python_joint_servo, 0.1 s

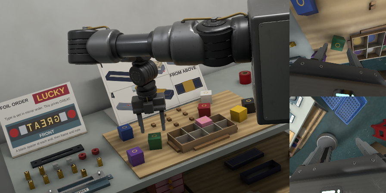R joints -31 134 41 115 -73 33 147, 445 -388 381, 0 0 -100, 0 -100 0, 110. L joints 95 80 -118 115 -69 -9 -50, 344 516 86, 0 0 -100, 12 -99 0, 62. Torso joints 780. Base. Camera -1021 213 832, 89 20 -41, 15 -98 -16
right.servo_j([-0.542, 2.347, 0.712, 1.999, -1.278, 0.582, 2.560])
right.gripper.move(0.110)
left.servo_j([1.657, 1.405, -2.057, 2.012, -1.203, -0.153, -0.871])
left.gripper.move(0.062)
torso.move(0.780)
base.move(0.000, 0.000, 0.000)

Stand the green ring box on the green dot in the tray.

right.servo_j([-0.543, 2.348, 0.713, 1.998, -1.278, 0.582, 2.560])
left.servo_j([1.607, 1.389, -2.071, 1.981, -1.141, -0.172, -0.894])
base.move(0.000, 0.000, -0.001)
